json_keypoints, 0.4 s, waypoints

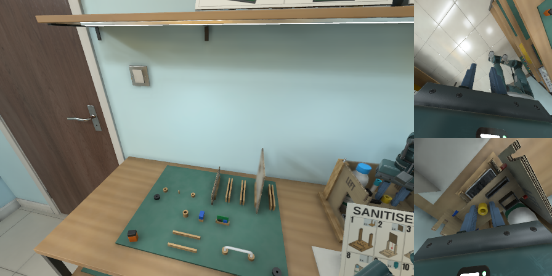R 242 -719 171, 1 0 -100, 91 42 1, 29. L 308 350 376, 0 0 -100, 0 -100 0, 31. Base. Head -24 30. Camera 112 -37 622, 79 -35 -50, -41 -91 0
{"right": {"points": [240.9, -719.6, 290.9, 220.1, -729.8, 170.7, 264.3, -709.1, 171.2]}, "left": {"points": [307.8, 349.6, 496.4, 307.9, 324.8, 376.3, 307.8, 375.4, 376.6]}, "base": [0.0, 0.0, 0.000], "head": [-0.419, 0.524]}

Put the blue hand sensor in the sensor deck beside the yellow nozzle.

{"right": {"points": [242.7, -711.3, 342.4, 221.9, -721.4, 222.2, 266.1, -700.8, 222.7]}, "left": {"points": [307.7, 349.6, 496.1, 307.8, 324.8, 376.0, 307.8, 375.5, 376.3]}, "base": [-0.1, -0.1, 0.000], "head": [-0.417, 0.527]}
